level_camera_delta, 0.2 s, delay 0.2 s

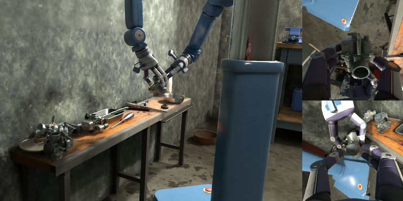R 85 206 1367, -54 41 -74, -53 52 67, 44, tips 0 -31 146, 12 30 147, -12 30 147. L 47 240 1301, 48 87 10, -60 24 77, 52, tips 0 43 145, 12 -28 147, -12 -24 146. Camera 460, 1 23 97, 100 -5 0

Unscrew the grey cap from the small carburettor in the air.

R492506489500500500501t500500500i500500500m500500500 L500499500500500500485t500470493i500525492m500520493
